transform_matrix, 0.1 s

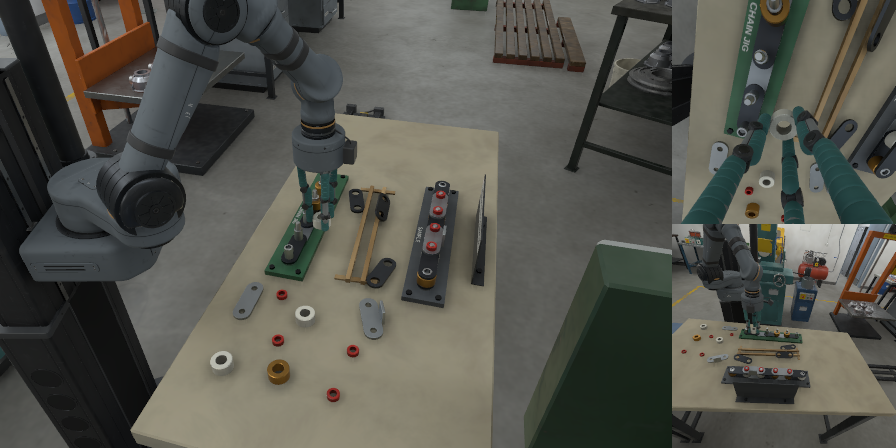R 451 111 950, 1 -1 -100, 69 72 0, 36. Base. Camera 488 -710 1581, -1 78 -62, 100 0 -1
matrix: -0.723 0.690 0.006 0.451 0.690 0.723 -0.008 0.111 -0.010 -0.001 -1.000 0.950; gripper: 0.036
base: 0.000 0.000 0.000

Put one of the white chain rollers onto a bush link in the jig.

matrix: -0.705 0.709 -0.003 0.426 0.709 0.705 0.001 0.167 0.003 -0.001 -1.000 0.949; gripper: 0.032
